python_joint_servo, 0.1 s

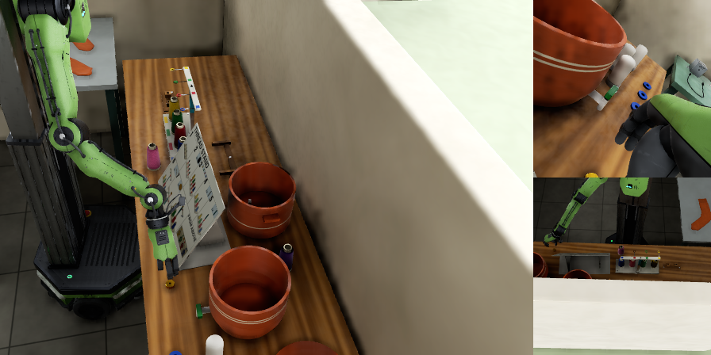R joints 6 36 55 -50 73, 402 -573 107, 0 0 -100, 28 -96 0, 45, tips 15 17 124, 23 76 125, 7 77 125, -10 41 66. Torso joints 919. Camera 516 -1449 1316, 12 72 -69, 99 -7 9
arm.servo_j([0.108, 0.620, 0.956, -0.874, 1.276])
arm.gripper.move(0.045)
arm.move_thumb(0.015, 0.017, 0.124)
arm.move_index(0.023, 0.076, 0.125)
arm.move_middle(0.007, 0.077, 0.125)
arm.move_ring(-0.010, 0.041, 0.066)
torso.move(0.919)

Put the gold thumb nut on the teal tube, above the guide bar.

arm.servo_j([0.095, 0.628, 0.992, -0.902, 1.284])
arm.move_ring(-0.010, 0.041, 0.065)
torso.move(0.892)
